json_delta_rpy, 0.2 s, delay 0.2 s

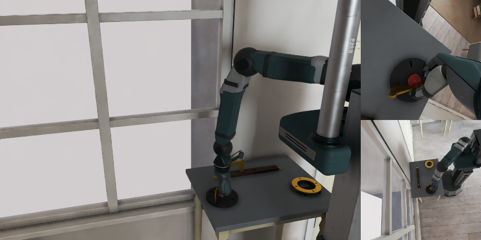R 399 266 43, 59 -10 -80, -79 14 -60, 12, tips 15 10 124, 20 36 70, 6 37 69. Camera -710 718 863, 90 -22 -38, -24 -97 -1

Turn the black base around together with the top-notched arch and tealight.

{"arm": {"position": {"x": 1.4, "y": 1.8, "z": -0.2}, "rotation": {"roll": -0.1, "pitch": 0.1, "yaw": -8.3}, "thumb": {"thumb_x": 2.8, "thumb_y": 0.9, "thumb_z": 0.8}}}
